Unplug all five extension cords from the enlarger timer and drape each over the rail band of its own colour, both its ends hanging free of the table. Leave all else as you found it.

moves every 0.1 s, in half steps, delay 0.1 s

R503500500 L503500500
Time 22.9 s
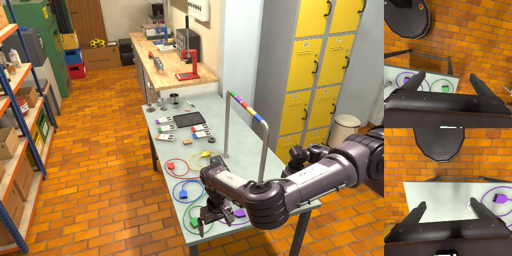C532 R609747490500600500408500460110e687683449 L512729420500600500408500461110e536626360

hold
B499502498
L503498497 B498505496
B497508494
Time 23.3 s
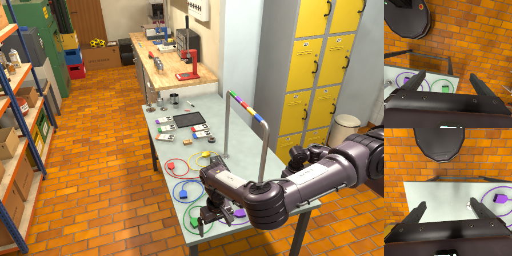C532 R610747490500600500408500461110e687683449 L512729421500600500408500461110e536626360

B496510492
B495513490
B494515489
B493517487
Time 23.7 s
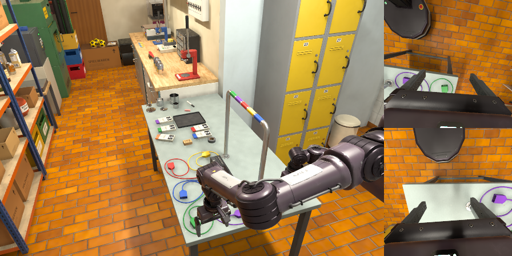C532 R608747487500600500407500463110e684683445 L509729421500600500407500464110e532626360

B492519485
B491522483
B491524481
B490526479
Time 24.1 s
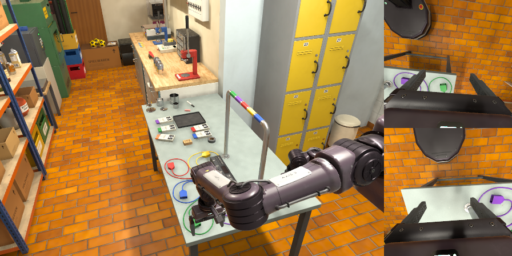C532 R606746482500600500405500469110e679683435 L502729422500600500405500469110e522626359

B489528478
B488530476
B488533475
B487535473
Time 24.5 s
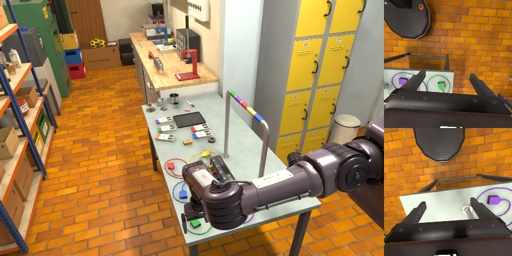C532 R603747477500600500403500475110e674683427 L496729423500600500403500475110e513626360

B486537471
B485538470
B485540469
B484542467
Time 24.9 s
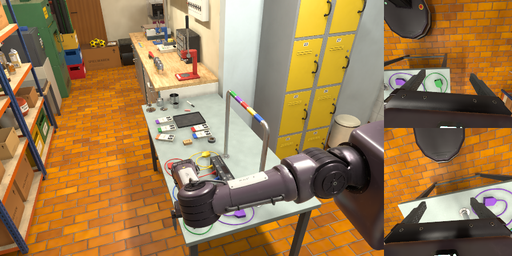C532 R597747470500600500401500484110e664683414 L486729426500600500401500484110e497626361

B483544466
B483545465
B483547463
R501500498 B482549462
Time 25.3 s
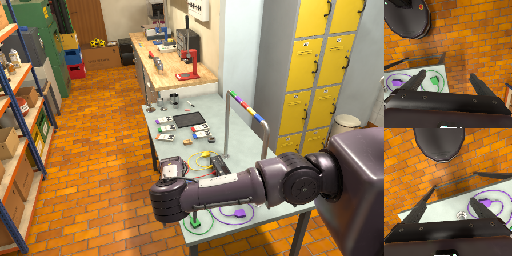C532 R590746463500600500400500494110e651683400 L475729431500600500400500495110e480626365

B481550461
B481551461
B481552460
B480553458
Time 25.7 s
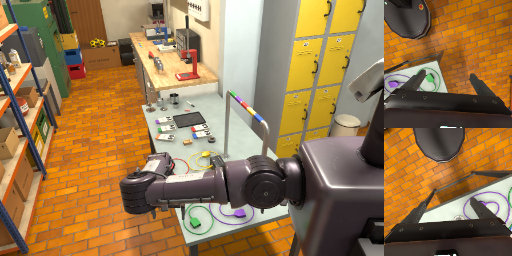C532 R581746455500600500400500506110e634683386 L463729437500600500400500507110e460626371

B480554457
B480556457
B479557457
B479557456
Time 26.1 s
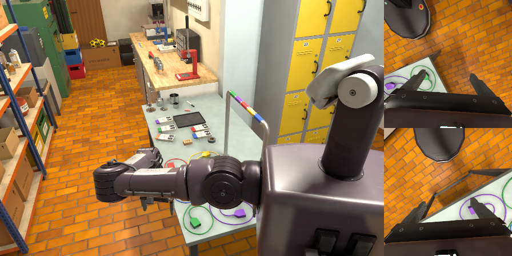C532 R571746448500600500402500520110e614683373 L451729446500600500402500520110e440626381

B479557455
B479558455
B479558455
B479558455
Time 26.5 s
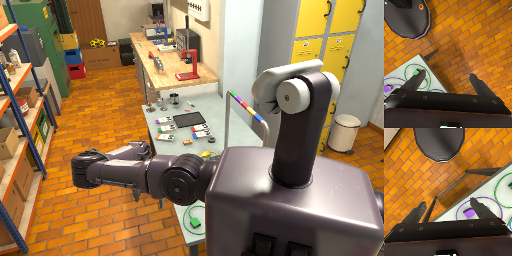C532 R559746442500600500406500533110e591683361 L440729457500600500406500533110e420626394

B479559454
B479559454
B478559454
B478558455
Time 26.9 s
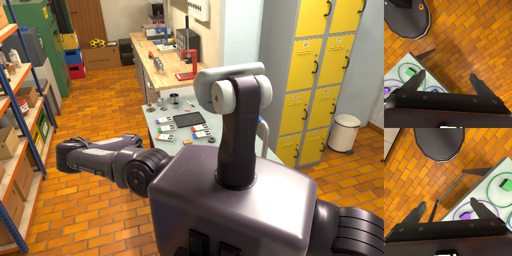C532 R546746438500600500411500546110e566683354 L431729470500600500412500547110e401626411

B479558455
B479558455
B479558455
B479558455
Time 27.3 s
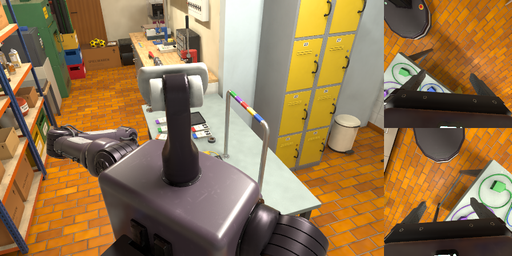C532 R533746436500600500419500558110e541683349 L423729484500600500419500559110e386626429

B479557456
B480555457
B480554458
B480554458
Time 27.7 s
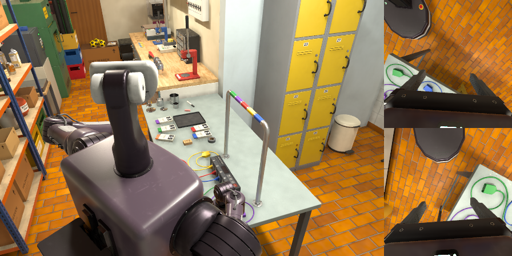C532 R520746436500600500427500569110e516683349 L417729498500600500428500569110e373626449

B480553458
B481552459
B481551461
B482550462
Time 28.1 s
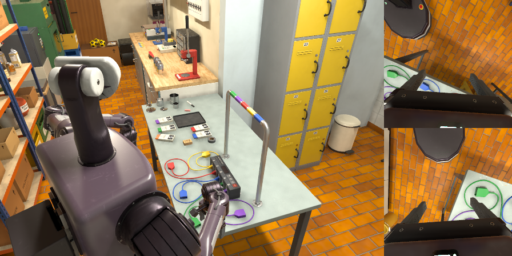C532 R508746437500600500437500578110e493683351 L414729512500600500437500578110e364626469

B482548463
B483546464
B483545465
B484543466
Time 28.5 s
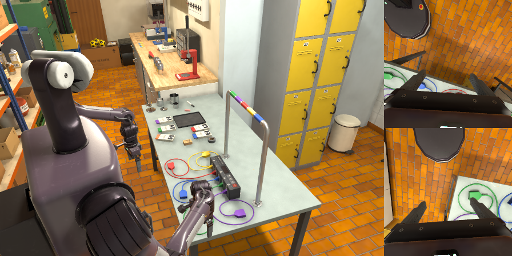C532 R497746439500600500446500584110e472683356 L413729525500600500446500584110e358626488

B484541468
B485540469
B486538470
B486536472
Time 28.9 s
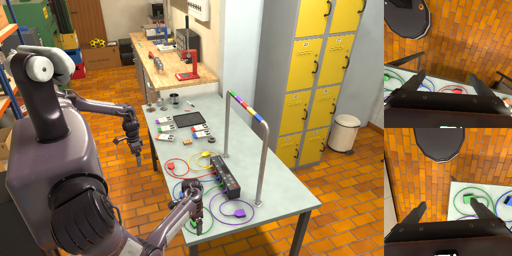C532 R488746442500600500455500589110e454683362 L413729536500600500455500589110e354626505

B487534474
B488532475
B488529477
B489527478
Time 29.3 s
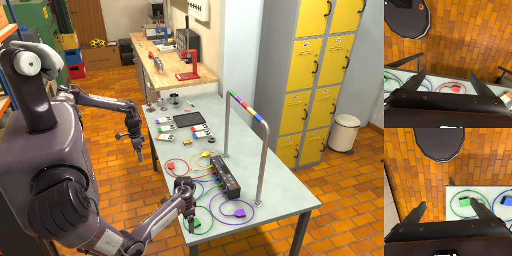C532 R481746446500600500462500593110e440683369 L414729545500600500463500593110e353626520

B490525480
B491523482
B492521484
B493519485
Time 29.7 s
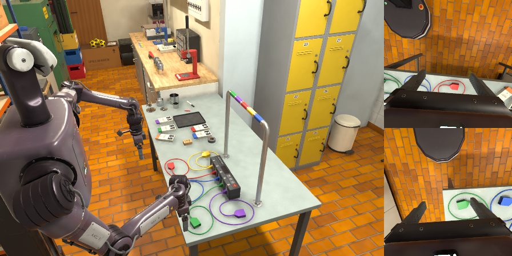C532 R476746448500600500468500595110e430683374 L415729551500600500468500595110e352626530

B494516487
B494514489
B495511491
B496509493
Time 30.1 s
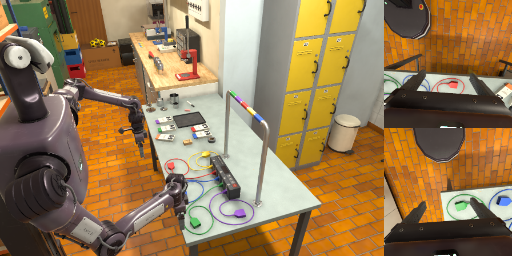C532 R473747450500600500472500596110e424683378 L416729555500600500472500596110e353626538

B497507495
B499504497
hold
hold
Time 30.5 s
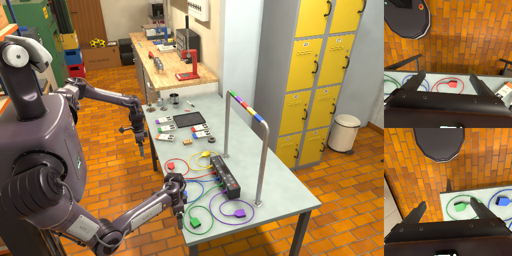C532 R472746451500600500473500596110e422683380 L416729557500600500473500596110e353626540

hold
hold
hold
hold
